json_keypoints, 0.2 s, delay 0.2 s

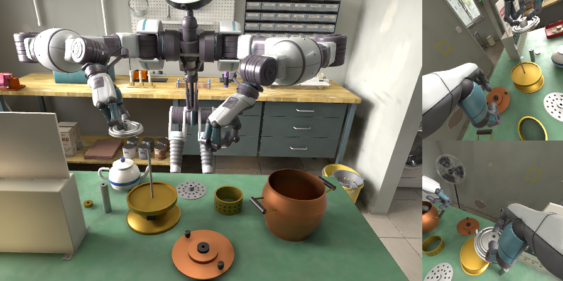R 718 -163 1140, -3 38 -93, 100 8 0, 10, tips 24 36 133, 26 78 135, 9 55 79. L 767 130 1093, 0 0 -100, -67 74 0, 20, tips 24 -30 133, 25 -87 135, 8 -54 93. Base. Camera 1518 78 1482, -90 2 -43, 1 100 2
{"right": {"points": [721.3, -208.5, 1250.7, 702.5, -164.7, 1139.5, 732.8, -162.1, 1139.5], "thumb": [24.4, 35.7, 132.8], "index": [26.2, 77.7, 135.4], "middle": [8.5, 55.2, 79.3]}, "left": {"points": [767.5, 129.4, 1212.5, 753.5, 144.7, 1092.6, 780.7, 114.8, 1092.4], "thumb": [24.0, -29.9, 133.2], "index": [25.2, -86.9, 135.0], "middle": [8.5, -54.4, 93.4]}, "base": [0.0, 0.0, 0.000]}

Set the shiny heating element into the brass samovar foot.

{"right": {"points": [749.0, -143.0, 1247.8, 735.5, -99.4, 1136.3, 755.4, -97.6, 1136.5], "thumb": [25.3, 43.0, 129.7], "index": [27.8, 68.8, 131.8], "middle": [8.5, 55.3, 79.2]}, "left": {"points": [767.1, 129.4, 1212.0, 753.1, 144.7, 1092.1, 780.5, 114.6, 1091.9], "thumb": [23.8, -29.8, 133.2], "index": [25.1, -86.9, 134.7], "middle": [8.2, -54.5, 93.3]}, "base": [-0.1, -0.1, 0.000]}
